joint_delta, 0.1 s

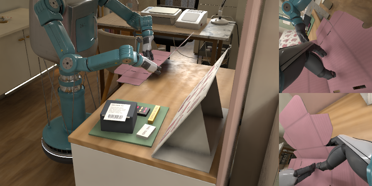R joints 42 18 -14 83 65 -74 55, 590 -103 881, -17 92 -34, 86 -3 -50, 61, tips 15 10 124, 22 85 125, 4 85 125. L joints 60 21 -58 97 48 -70 -25, 536 21 842, 31 14 -94, -20 98 8, 69, tips 15 -4 124, 20 -86 125, 4 -90 125. Torso joints 249. Base. Camera 1072 -1476 1486, -33 82 -47, 93 38 1

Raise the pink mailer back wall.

R449512510583490535478496t500500500i500492501m500499500 L499494487485492492499504t500500500i505491500m500499500 B500500500
